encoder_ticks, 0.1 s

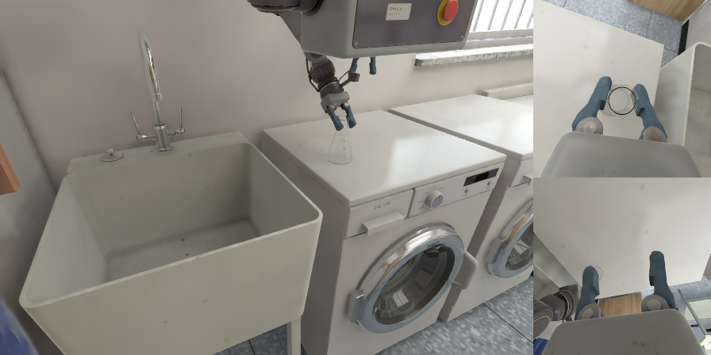R joints 127 41 46 128 60 -11 -11, 311 -216 1069, 0 0 -100, 0 -100 0, 72. L joints 98 -17 41 95 15 -44 35, 143 -42 965, -71 -5 -70, -7 100 0, 29. Torso joints 626. Camera -519 464 1244, 81 -32 -49, -38 -93 -2
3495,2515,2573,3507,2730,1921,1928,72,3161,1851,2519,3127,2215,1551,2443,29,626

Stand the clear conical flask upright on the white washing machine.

3497,2515,2574,3508,2732,1919,1929,72,3156,1846,2516,3124,2218,1554,2445,59,625
